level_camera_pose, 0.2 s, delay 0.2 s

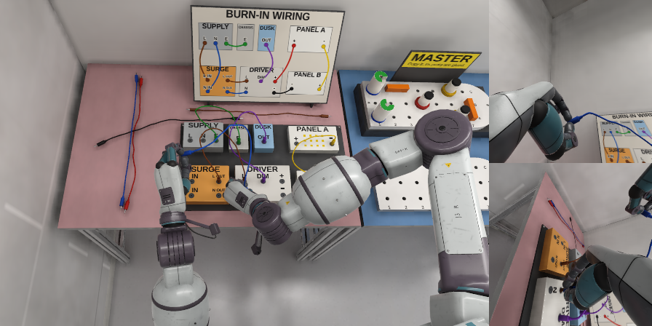R 82 1098 406, 25 82 52, -87 -5 49, 0, tips 22 46 153, 34 64 154, 9 69 154. L -103 896 433, 11 41 90, 41 81 -42, 0, tips 25 -45 133, 27 -70 135, 9 -56 78. Base. Camera 1201, 7 91 41, 100 -7 0
R521774351525582552413495549000t500500500i500500500m500500500 L474724358511541590541581458000t500500500i500500500m500500500 B500500500

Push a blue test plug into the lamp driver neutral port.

R520775351525582552413495549000t498505498m500495498 Lt500490496i502511493
